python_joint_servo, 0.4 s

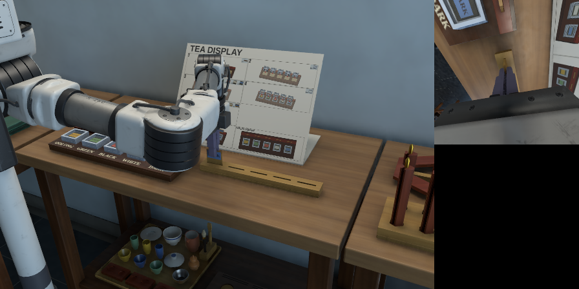R joints 84 82 -92 117 82 -92 -66, 630 -182 858, -1 0 -100, 99 17 -1, 3. Torso joints 648. Base. Camera -128 -781 1377, 70 54 -46, 59 -80 -4
arm.servo_j([1.469, 1.429, -1.612, 2.050, 1.431, -1.604, -1.156])
arm.gripper.move(0.003)
torso.move(0.648)
base.move(0.000, 0.000, 0.000)

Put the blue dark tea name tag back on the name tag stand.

arm.servo_j([1.470, 1.427, -1.642, 2.045, 1.415, -1.578, -1.157])
arm.gripper.move(0.000)
